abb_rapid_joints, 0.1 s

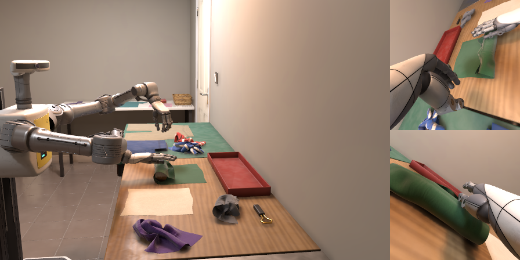R joints 79 42 -78 122 -165 92 -83, 625 -33 23, 53 1 -85, 85 2 53, 40, tips 30 104 101, 29 155 105, 5 166 110, -19 156 105. L joints 66 70 -41 108 94 -72 3, 655 263 174, 0 0 -100, -65 76 0, 31, tips 15 -27 134, 25 -74 135, 7 -74 135, -11 -74 131. Torso joints 554. Base. Camera 622 -1627 571, 11 97 -21, 99 -11 1
T_ROB_R: MoveAbsJ [79.3,41.6,-78.3,121.9,-165.0,92.2,-83.0], vmax, fine, tool0;
T_ROB_R: g_MoveTo 39.9;
T_ROB_R: Set_thumb [30.4,104.2,101.2];
T_ROB_R: Set_index [28.5,155.0,104.6];
T_ROB_R: Set_middle [4.6,165.5,110.0];
T_ROB_R: Set_ring [-19.1,156.2,105.4];
T_ROB_L: MoveAbsJ [66.1,70.3,-40.6,107.7,94.5,-72.1,2.5], vmax, fine, tool0;
T_ROB_L: g_MoveTo 30.8;
T_ROB_L: Set_thumb [14.8,-27.3,133.9];
T_ROB_L: Set_index [25.0,-74.3,135.3];
T_ROB_L: Set_middle [6.6,-74.3,135.4];
T_ROB_L: Set_ring [-11.1,-74.0,131.0];
Set_torso [553.8];
Set_base [0.0,0.0,0.0];

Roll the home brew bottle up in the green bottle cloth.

T_ROB_R: MoveAbsJ [79.6,41.5,-78.8,121.8,-165.0,92.0,-82.5], vmax, fine, tool0;
T_ROB_R: g_MoveTo 40.1;
T_ROB_R: Set_thumb [30.3,104.1,101.3];
T_ROB_R: Set_index [28.6,155.1,104.1];
T_ROB_R: Set_middle [4.6,165.3,110.2];
T_ROB_R: Set_ring [-19.2,156.3,105.3];
T_ROB_L: Set_thumb [14.7,-26.9,133.9];
T_ROB_L: Set_index [24.9,-74.1,135.5];
T_ROB_L: Set_middle [6.7,-74.3,135.4];
